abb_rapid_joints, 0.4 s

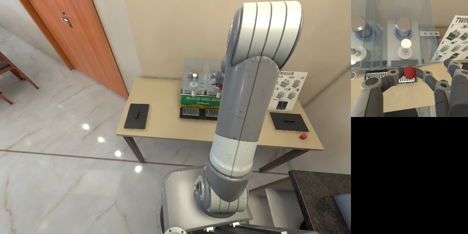R joints 8 24 -16 113 5 17 74, 633 -244 293, 43 -23 -87, -33 -94 9, 23, tips 0 -24 174, 30 94 176, 0 22 178, -30 96 176. Torso joints 823. Base. Camera 11 146 921, 56 -8 -82, -15 -99 0
MoveAbsJ [8.2,23.5,-15.6,113.4,5.2,17.2,74.3], vmax, fine, tool0;
g_MoveTo 23.0;
Set_thumb [0.0,-24.4,174.1];
Set_index [30.3,94.0,175.9];
Set_middle [0.0,21.9,177.5];
Set_ring [-30.3,96.3,176.0];
Set_torso [822.9];
Set_base [0.0,0.0,0.0];

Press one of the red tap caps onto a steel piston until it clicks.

MoveAbsJ [8.0,23.4,-15.8,113.3,5.1,17.4,74.3], vmax, fine, tool0;
g_MoveTo 8.1;
Set_thumb [0.0,-2.1,165.3];
Set_index [30.3,94.1,175.8];
Set_middle [0.0,-16.2,158.8];
Set_ring [-30.3,95.9,176.1];
Set_base [-0.2,0.0,0.0];
